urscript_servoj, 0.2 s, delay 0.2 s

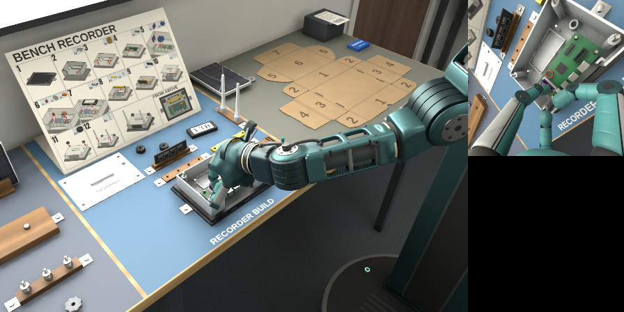R joints 35 22 57 -75 -50 -90, 421 -411 856, 3 -52 -86, -4 86 -52, 10, tips 0 1 152, 17 10 112, -17 10 112. Torso joints 773. Base. Camera 846 68 1486, -54 -54 -65, -71 70 1
servoj([0.6114, 0.3782, 0.9867, -1.3074, -0.8808, -1.5729])
rq_move(238)
set_thumb([0.000, 0.001, 0.152])
set_index([0.017, 0.010, 0.112])
set_middle([-0.017, 0.010, 0.112])
set_torso([0.773])
set_base([0.000, 0.000, 0.0000])

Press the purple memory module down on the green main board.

servoj([0.6200, 0.4095, 0.8817, -1.3407, -0.8580, -1.5064])
rq_move(237)
set_thumb([0.000, -0.001, 0.154])
set_middle([-0.017, 0.010, 0.113])
set_torso([0.772])
set_base([0.000, 0.000, 0.0001])
